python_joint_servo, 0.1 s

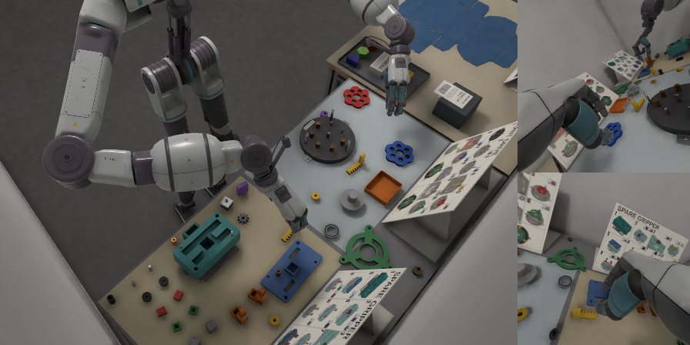R joints 65 49 -76 112 32 -68 78, 670 -144 971, 6 13 -99, 99 -11 4, 13, tips 21 35 154, 23 81 155, 9 55 93. L joints -4 61 -1 107 106 -34 -53, 570 389 969, 35 -32 -88, -66 58 -48, 30, tips 21 -33 153, 30 -83 155, 6 -83 155. Torso joints 569. Base. Camera 1111 -699 2249, -41 38 -83, 65 76 3
right.servo_j([1.143, 0.859, -1.328, 1.959, 0.559, -1.188, 1.353])
right.gripper.move(0.013)
right.move_thumb(0.021, 0.035, 0.154)
right.move_index(0.023, 0.081, 0.155)
right.move_middle(0.009, 0.055, 0.093)
left.servo_j([-0.064, 1.070, -0.016, 1.872, 1.850, -0.586, -0.921])
left.gripper.move(0.030)
left.move_thumb(0.021, -0.033, 0.153)
left.move_index(0.030, -0.083, 0.155)
left.move_middle(0.006, -0.083, 0.155)
torso.move(0.569)
base.move(0.000, 0.000, 0.000)

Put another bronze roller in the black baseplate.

right.servo_j([1.166, 0.897, -1.333, 1.888, 0.599, -1.135, 1.264])
right.move_index(0.023, 0.082, 0.155)
right.move_middle(0.009, 0.054, 0.092)
left.move_thumb(0.021, -0.032, 0.153)
left.move_index(0.030, -0.084, 0.155)
